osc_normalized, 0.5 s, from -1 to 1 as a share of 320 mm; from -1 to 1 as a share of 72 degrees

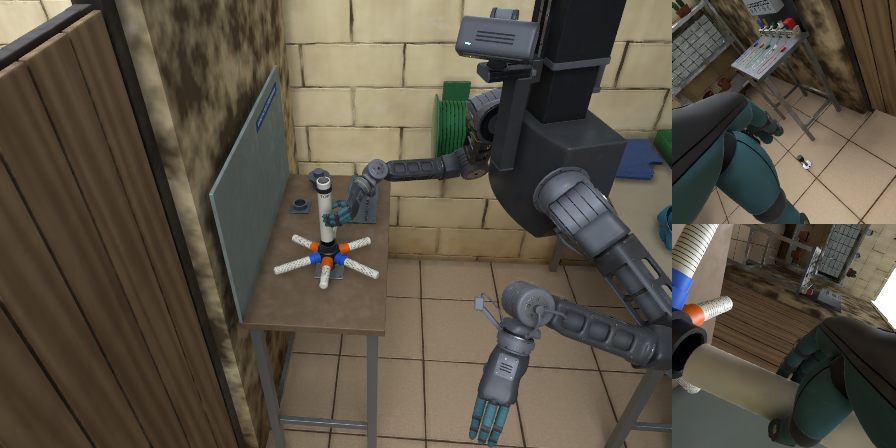R 518 -286 1034, 95 -2 -30, 0 100 -7, 36, tips 9 21 124, 22 72 126, 4 71 126, -13 70 122. L 345 529 1163, 5 1 -100, -60 -80 -3, 96, tips 15 12 123, 21 -106 124, 4 -106 125, -13 -107 122. Base. Camera 679 1019 2054, -11 -77 -62, -98 18 -4

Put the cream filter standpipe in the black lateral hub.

[0.002, 0.003, -0.067, 0.000, 0.000, 0.000, 0.57, 0.000, 0.000, 0.000, 0.000, 0.000, 0.000, 0.000, 0.000, 0.000, 0.000, 0.000, 0.000, 0.000, 0.000, 0.000, 0.000, 0.000, 0.000, -1.00, 0.000, 0.000, 0.000, 0.000, 0.000, 0.000, 0.000, 0.000, 0.000, 0.000, 0.000, 0.000, 0.000, 0.000, 0.000]
